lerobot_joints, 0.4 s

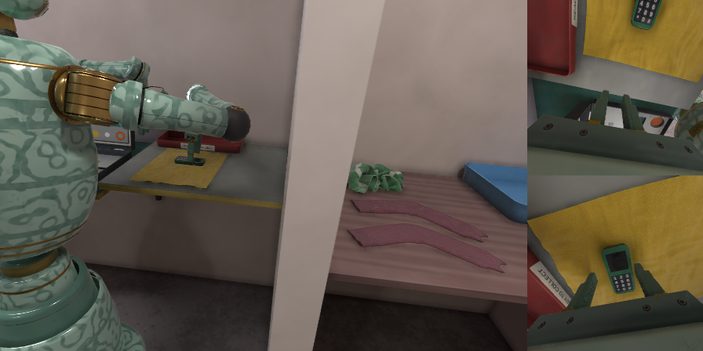R joints 80 48 -74 104 117 -107 -15, 493 -210 95, -3 14 -99, -97 -23 0, 66. L joints 98 9 -85 93 126 -117 46, 462 -19 161, 0 0 -100, -97 -24 0, 24. Torso joints 262. Base. Camera -387 -776 499, 86 28 -42, 34 -94 7
{"right_j1.pos": 80.5, "right_j2.pos": 47.9, "right_j3.pos": -73.9, "right_j4.pos": 104.1, "right_j5.pos": 117.2, "right_j6.pos": -107.4, "right_j7.pos": -15.2, "right_grip.pos": 60, "left_j1.pos": 97.6, "left_j2.pos": 9.2, "left_j3.pos": -84.6, "left_j4.pos": 92.8, "left_j5.pos": 126.1, "left_j6.pos": -116.8, "left_j7.pos": 46.4, "left_grip.pos": 22, "t1.pos": 262.4, "forward.pos": 0.0, "left.pos": 0.0, "turn_left.pos": 0.0}

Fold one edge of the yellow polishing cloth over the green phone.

{"right_j1.pos": 85.3, "right_j2.pos": 42.0, "right_j3.pos": -73.7, "right_j4.pos": 84.8, "right_j5.pos": 117.5, "right_j6.pos": -114.1, "right_j7.pos": -25.0, "right_grip.pos": 32, "left_j1.pos": 92.3, "left_j2.pos": -4.6, "left_j3.pos": -82.1, "left_j4.pos": 64.0, "left_j5.pos": 116.4, "left_j6.pos": -114.8, "left_j7.pos": 29.6, "left_grip.pos": 22, "t1.pos": 262.3, "forward.pos": 0.0, "left.pos": 0.0, "turn_left.pos": 0.0}
